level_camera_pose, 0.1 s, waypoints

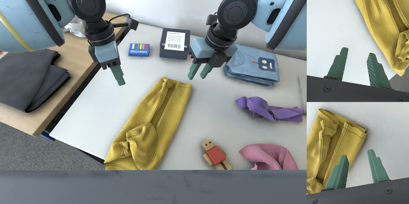R 141 366 328, -16 99 0, 96 16 24, 35. L -103 358 312, 18 97 -16, 25 -21 -95, 35. Base. Head 0 58. Camera 1250, 0 85 52, 100 0 0
R535592332484599500596516524035 L474589328518597484525479405035 B500500500 E500500

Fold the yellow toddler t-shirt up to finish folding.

R535593333481598499592518536035 L479589333519597482515479403035 E500498
